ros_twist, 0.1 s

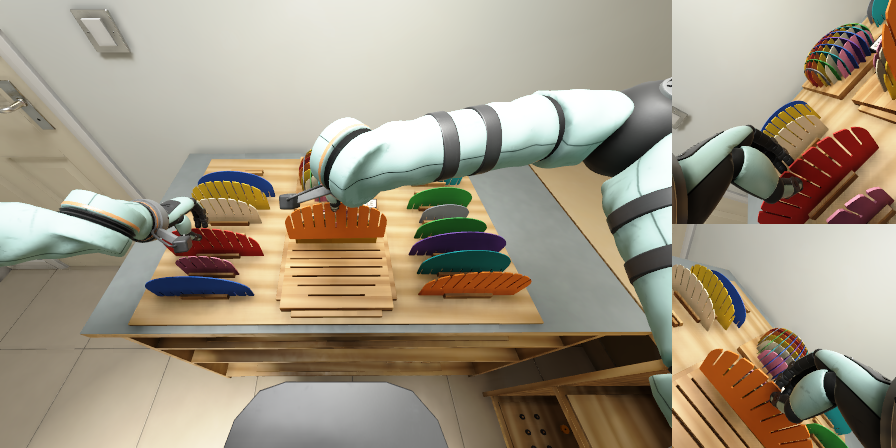R 448 4 1034, 3 -1 -100, 100 9 3, 0, tips 15 36 102, 20 45 102, 4 45 101. L 439 281 970, 12 0 -99, -99 0 -12, 16, tips 13 -25 105, 18 -53 105, 3 -53 106. Base. Head 0 45. Camera 136 2 1370, 62 0 -78, 0 -100 0

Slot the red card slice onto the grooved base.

right_twist: {linear: {x: -0.002, y: -0.005, z: -0.115}, angular: {x: -0.02, y: -0.05, z: -0.01}}
right_gripper: {position: 0.000}
right_thumb: {thumb_x: 0.000, thumb_y: 0.000, thumb_z: 0.000}
right_index: {index_x: 0.000, index_y: 0.000, index_z: 0.000}
right_middle: {middle_x: 0.000, middle_y: 0.000, middle_z: 0.000}
left_twist: {linear: {x: 0.000, y: 0.000, z: 0.000}, angular: {x: 0.00, y: 0.00, z: 0.00}}
left_gripper: {position: 0.016}
left_thumb: {thumb_x: 0.000, thumb_y: 0.000, thumb_z: 0.000}
left_index: {index_x: 0.000, index_y: 0.000, index_z: 0.000}
left_middle: {middle_x: 0.000, middle_y: 0.000, middle_z: 0.000}
cmd_vel: {linear: {x: 0.000, y: 0.000}, angular: {z: 0.00}}
head: {pan: 0.00, tilt: 0.00}
